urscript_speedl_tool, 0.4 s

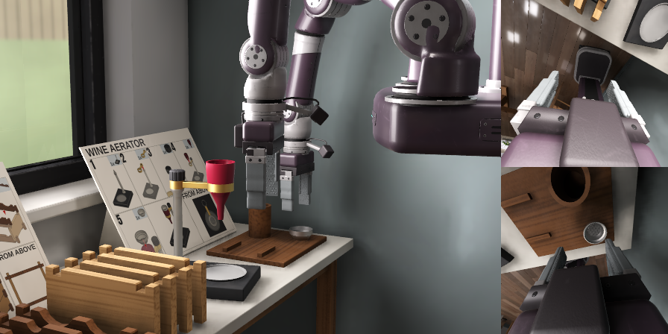R 112 373 1683, 1 100 -2, 52 1 85, 76. L 22 241 1146, 0 100 0, 24 0 97, 94. Base. Camera 481, 0 17 99, 100 0 0

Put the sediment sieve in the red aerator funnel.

speedl(in_tool([0.003, 0.053, 0.081, 0.00, 0.00, 0.02]), a=5) # right
rq_move(49) # right
speedl(in_tool([0.000, 0.001, 0.000, 0.00, 0.00, 0.00]), a=5) # left
rq_move(0) # left
set_base([0.000, 0.000, 0.000])
